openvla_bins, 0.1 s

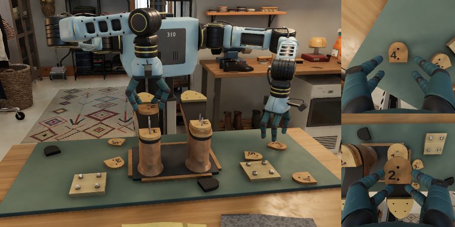R -64 -28 831, 0 93 37, -99 5 -12, 51, tips 18 -34 131, 19 34 131, -19 23 130, -19 -17 129. L 354 64 1015, 0 93 37, -67 28 -69, 62, tips 18 39 131, 19 -39 131, -19 -39 131, -19 39 131. Base. Camera 1383, 0 -93 -37

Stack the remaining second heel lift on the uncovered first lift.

128 129 126 128 128 128 84 128 128 128 128 128 128 128 128 128 128 128 128 128 130 129 128 128 128 140 128 127 128 128 128 128 128 128 128 128 128 128 128 128 128
